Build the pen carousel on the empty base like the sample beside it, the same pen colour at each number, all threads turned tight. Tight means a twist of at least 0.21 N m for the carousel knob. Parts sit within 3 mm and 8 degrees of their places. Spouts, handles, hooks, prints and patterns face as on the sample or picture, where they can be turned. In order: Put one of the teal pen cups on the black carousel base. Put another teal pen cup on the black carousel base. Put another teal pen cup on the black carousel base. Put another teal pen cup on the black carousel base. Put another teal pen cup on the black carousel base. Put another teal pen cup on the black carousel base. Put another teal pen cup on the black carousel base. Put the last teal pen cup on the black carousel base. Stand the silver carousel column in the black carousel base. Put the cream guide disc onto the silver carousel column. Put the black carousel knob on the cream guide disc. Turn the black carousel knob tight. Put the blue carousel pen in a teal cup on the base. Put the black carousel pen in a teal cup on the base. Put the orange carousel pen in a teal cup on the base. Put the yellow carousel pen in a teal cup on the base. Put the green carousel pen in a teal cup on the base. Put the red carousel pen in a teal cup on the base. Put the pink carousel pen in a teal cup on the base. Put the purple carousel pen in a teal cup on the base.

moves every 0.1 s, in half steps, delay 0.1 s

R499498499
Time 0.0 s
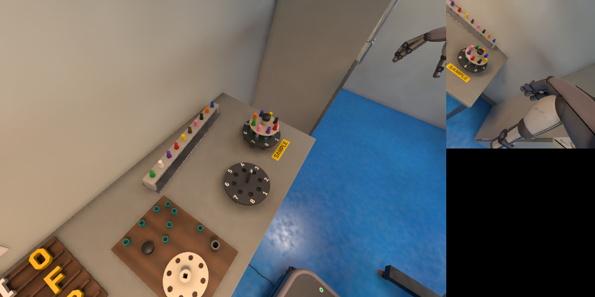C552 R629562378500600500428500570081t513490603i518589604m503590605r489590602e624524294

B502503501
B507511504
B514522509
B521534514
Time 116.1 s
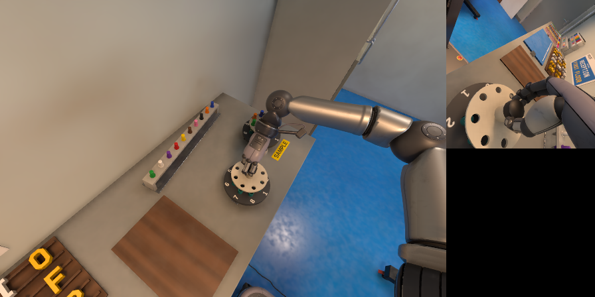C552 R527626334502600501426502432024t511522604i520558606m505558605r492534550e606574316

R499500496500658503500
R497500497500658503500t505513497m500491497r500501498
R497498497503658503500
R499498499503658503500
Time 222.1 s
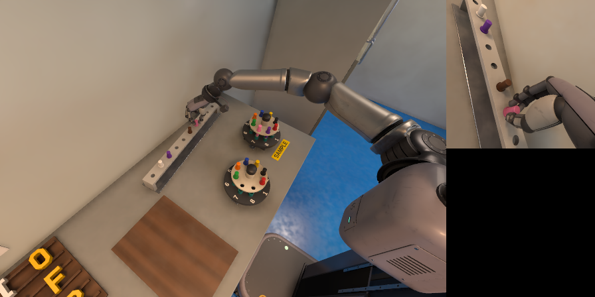C552 R480639394500600499400500491008t512527605i521546605m505548605r492534555e573583377

R503418494t500503499i499498499m500500499
R507394487t501509498i499495499m500500499r500500499
R521386464500496500500r500500497e534438512
R536392436500494500500t501507498m500498499e553434519
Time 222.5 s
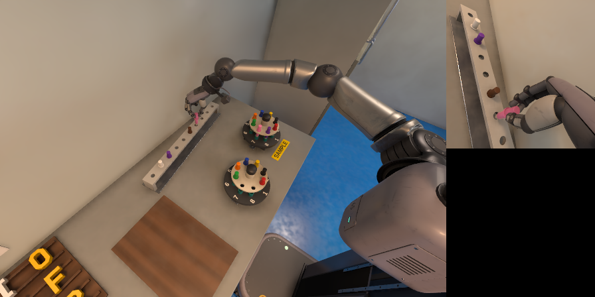C552 R481626392500600500400500491007t512528604i520546605m506548605r492534554e575575378

R554412405500492500500e571436523
R566430386500492500500r500500498e579440522
R576452371500492500500t501507498i499495498m499497499r500500498e577446518
R579464365500492500500t501508498r500500498e572452512
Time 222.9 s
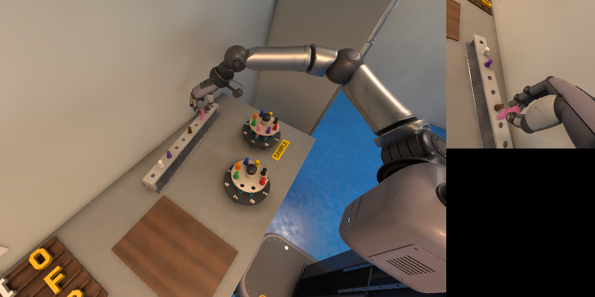C552 R489614377500600500401500487006t512528604i520546605m505548605r492534551e586566382

R581472361499490499500i499494498r500500498e563456506
R582476360499490499500r500501498e554458502
R582480360499490499500e547460497
R582482360500490497500e537460493
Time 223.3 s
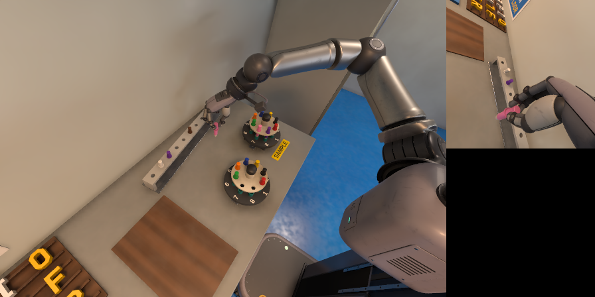C552 R502610357500600500402500482005t512528604i520545605m505548605r492535549e596559382

R581488361500490500500r500501499e529464490
R579494362500492500500e519466488
R575514369500492500500
R569532383499492499500
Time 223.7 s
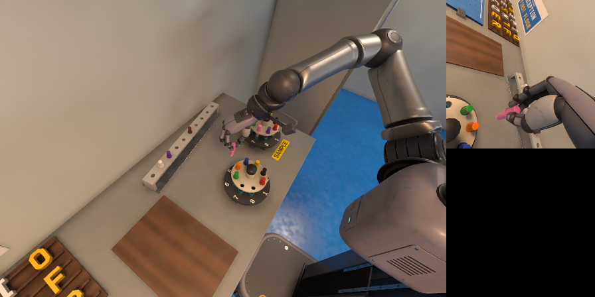C552 R514609336500600500402500478005t512528604i520545605m505548605r492536548e599553381

R551550414499492499500
R533556444
R516544471
R508526485
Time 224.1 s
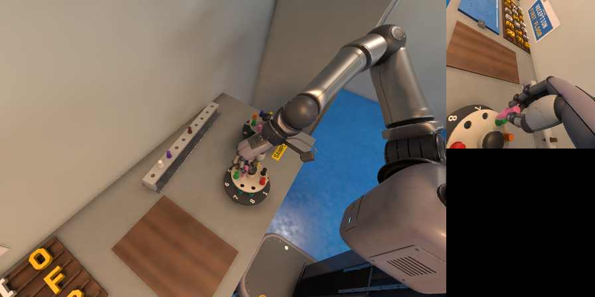C552 R520617325500600500403500475005t512528604i520545605m505548605r492536548e597552379

hold
hold
hold
hold
hold
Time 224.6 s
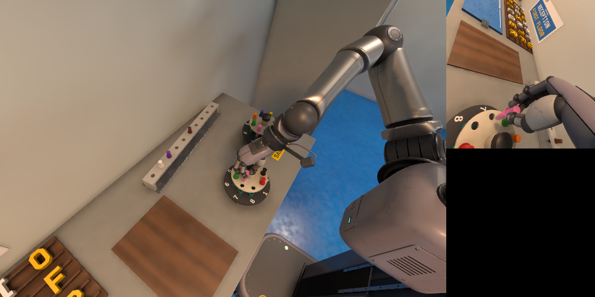C552 R521618324500600500403500474005t512528604i520545605m505548605r492536548e596552379

hold
R499500499
R497500500
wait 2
Rt502508498i498494498r499501499
hold
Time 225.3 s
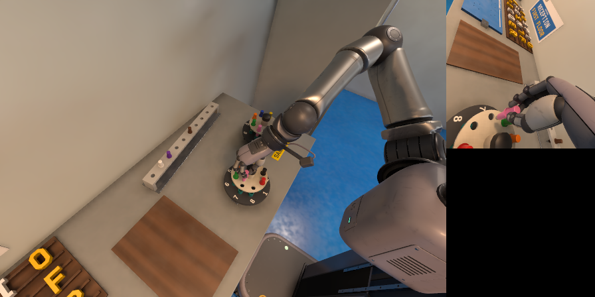C552 R520618325500600500403500474005t512528604i520545605m505548605r492536547e596552379

hold
R500508497494500500500
R499516496490500501500
R499528496489500502500
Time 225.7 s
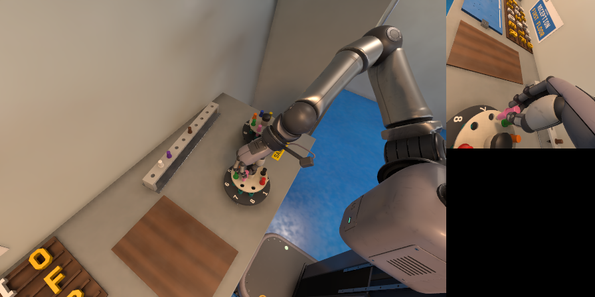C552 R520619324500600498403500474005t512528604i520545606m505548605r491537547e596553380

R500538497493500501500e493530513
R500548497
R500554497
R500550497
